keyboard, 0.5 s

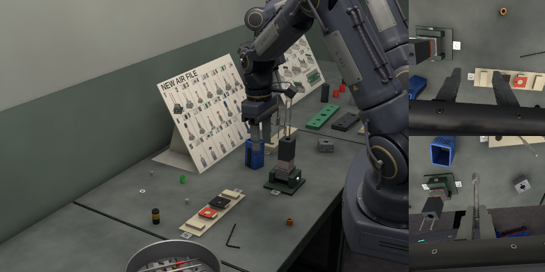R 215 487 1421, 28 94 -21, 56 2 83, 7. L 141 542 1168, 7 100 -5, -55 0 -83, 47. Base. Camera 721, -1 41 91, 100 2 0

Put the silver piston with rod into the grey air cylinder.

R> d3 r71 s87 x7 L> d9 r1 s79
